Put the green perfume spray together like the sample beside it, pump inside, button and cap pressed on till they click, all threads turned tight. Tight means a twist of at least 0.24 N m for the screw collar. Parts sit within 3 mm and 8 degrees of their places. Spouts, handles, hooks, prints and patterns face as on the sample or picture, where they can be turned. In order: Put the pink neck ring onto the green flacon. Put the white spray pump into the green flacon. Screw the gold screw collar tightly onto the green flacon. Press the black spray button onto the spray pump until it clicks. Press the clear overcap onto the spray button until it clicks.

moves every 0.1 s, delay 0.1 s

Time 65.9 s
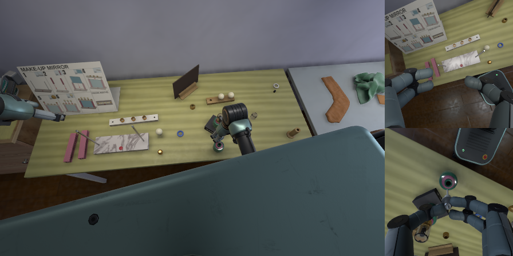C566 R536686322495600504416498446004t500487629i512510631m488507630e559628243 L393607311493591542595518476049t500534629i512468631m488468631e373588218

hold
hold
hold
R501499500
R500499501
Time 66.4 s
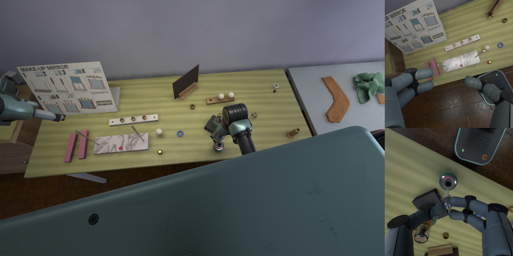C566 R536686322495600504416498446004t500487629i512510631m488507630e559628243 L393607311494591542595518476049t500534629i512468631m488468631e373588219

hold
hold
hold
R502503496497500499500
R504508494494500498500
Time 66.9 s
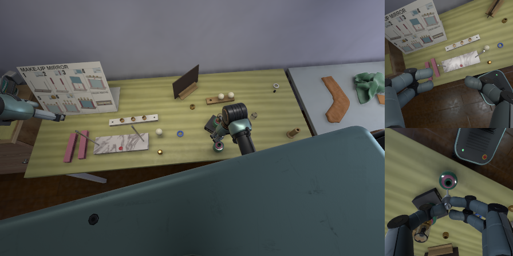C566 R536686322496600502416497446004t500487629i512510631m488507630e559628244 L393607311493591542595518476049t500534629i512468631m488468631e373588219

R503514495496500498500
R502518498
R501521498
R501521499
R501521499
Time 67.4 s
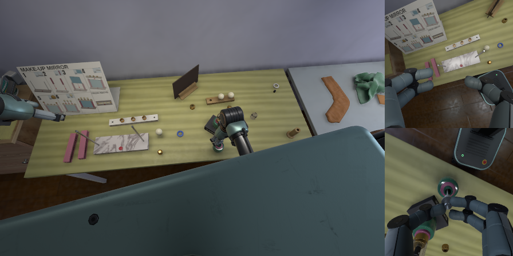C566 R537696320498600498416497446004t500487629i512510631m488507630e558628245 L393607311493591542595518476049t500534629i512468631m488468631e373587218

R501520499
R501518499
R501515499
R501511500500500500500
R501508500
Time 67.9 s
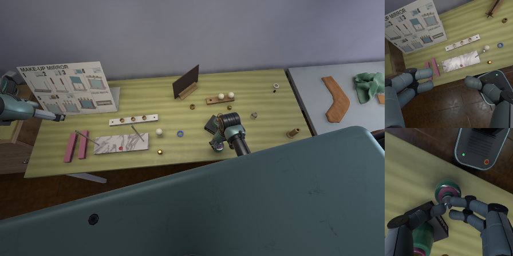C566 R537705320498600498416497446004t500487629i512510631m488507630e558628246 L393607311493591542595518476049t500534629i512468631m488468631e373588218

hold
R501501499
hold
Rt500502500i500496498
Rt500501500i500497499
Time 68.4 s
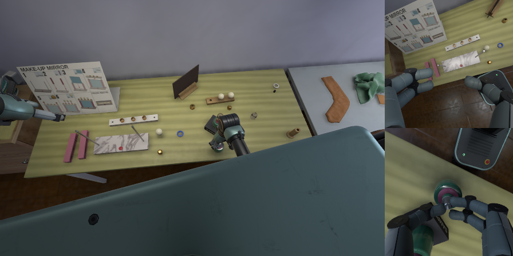C566 R537707320498600498416497446004t500487629i512510631m488507630e558628247 L393607311493591542595518476049t500534629i512468631m488468631e373588218

Ri500499500
Rt500499500i500501500m500501500
Rt500498500i500502500m500503500
Rt500496500i500504500m500504500
Rt500495500i500505500m500505500
Rt500488500i500512500m500514501
Rt500483502i500518500m500521501
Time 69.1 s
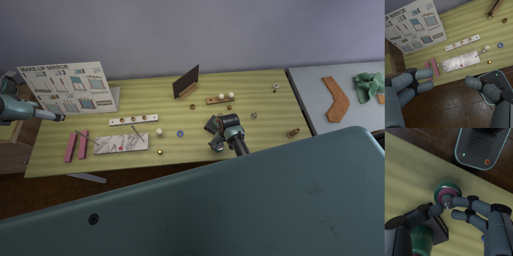C566 R537707320498600498416497446017t500480629i512516631m488514630e558628247 L393607311493591542595518476049t500534629i512468631m488468631e373588218

Rt500486501
hold
R501497499t500498500 L501498499
R501487499 L498493500
R501475501t500500499 L495487500499500500500
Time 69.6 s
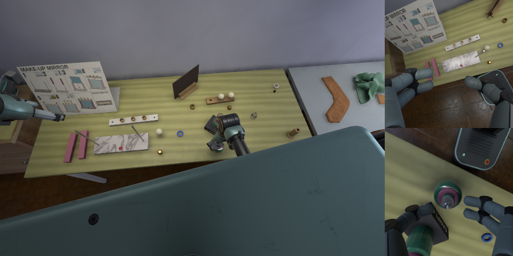C566 R537706320498600498416497446047t500467630i512531631m488531631e558628247 L393607311494591542595518476049t500534629i512468631m488468631e373587218

R500464507500499500500t500500499 L497487500
R498459514500497501500 L500489499499500499500
R494460527501495501500 L504490499500500500500
R490464537502493502500 L506490498501500501500
R486469542503492502500 L505493498
